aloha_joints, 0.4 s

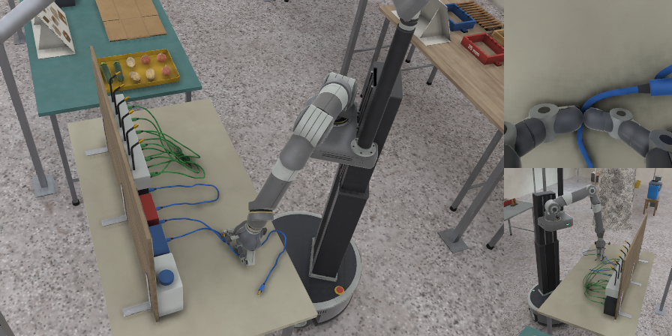R joints -78 65 -14 108 51 5 77, 305 425 811, 18 3 -98, 52 -85 7, 0, tips 0 -17 158, 30 100 174, 0 5 161, -30 104 171. Torso joints 943. Base. Camera 231 1498 2454, 5 -68 -73, -98 -17 9
[-1.359, 1.134, -0.247, 1.887, 0.888, 0.089, 1.347, 0.00, 0.000, -0.017, 0.158, 0.030, 0.100, 0.174, 0.000, 0.005, 0.161, -0.030, 0.104, 0.171, 0.943, 0.000, 0.000, 0.000]

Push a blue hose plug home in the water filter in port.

[-1.304, 1.126, -0.196, 1.895, 0.884, 0.043, 1.334, 0.20, 0.000, -0.026, 0.158, 0.030, 0.125, 0.157, 0.000, 0.029, 0.160, -0.030, 0.124, 0.158, 0.943, 0.000, 0.000, 0.000]
